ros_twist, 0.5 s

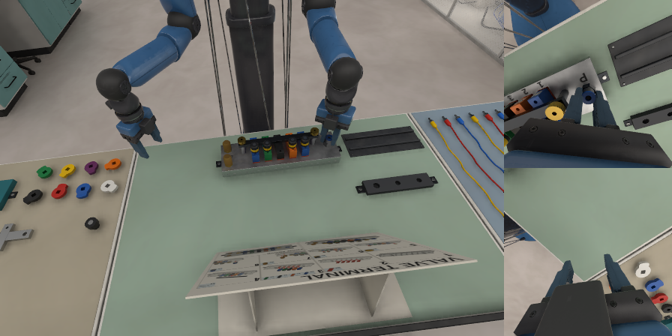R 338 -329 87, -1 0 -100, 92 -40 0, 60. L 328 225 63, 1 0 -100, 49 87 0, 23. Base. Camera 870 24 659, -60 -5 -80, 1 100 -7

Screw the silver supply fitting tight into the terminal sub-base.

right_twist: {linear: {x: 0.000, y: 0.000, z: 0.000}, angular: {x: 0.00, y: 0.00, z: 0.00}}
right_gripper: {position: 0.060}
left_twist: {linear: {x: -0.002, y: 0.001, z: 0.000}, angular: {x: -0.01, y: 0.00, z: -2.25}}
left_gripper: {position: 0.013}
cmd_vel: {linear: {x: 0.000, y: 0.000}, angular: {z: 0.000}}
